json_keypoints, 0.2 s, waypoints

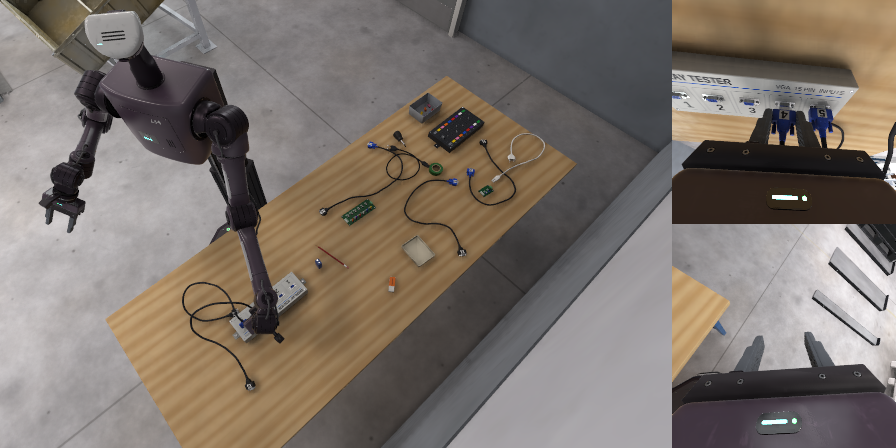R 437 -304 355, 56 -32 -77, 4 -91 41, 58. L 447 372 75, -25 -43 -87, 87 -49 -1, 33. Base. Camera 717 802 1505, -44 -17 -88, -33 94 -2
{"right": {"points": [370.1, -265.3, 446.7, 435.1, -268.5, 338.6, 438.4, -339.4, 370.8]}, "left": {"points": [477.0, 423.2, 179.1, 469.7, 358.9, 74.7, 423.6, 384.8, 75.3]}, "base": [0.0, 0.0, 0.000]}

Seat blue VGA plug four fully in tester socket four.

{"right": {"points": [369.9, -265.5, 446.8, 434.9, -268.5, 338.7, 438.2, -339.4, 370.8]}, "left": {"points": [477.0, 423.3, 179.2, 455.5, 366.7, 75.0, 437.8, 376.7, 75.3]}, "base": [-0.1, 0.2, 0.000]}
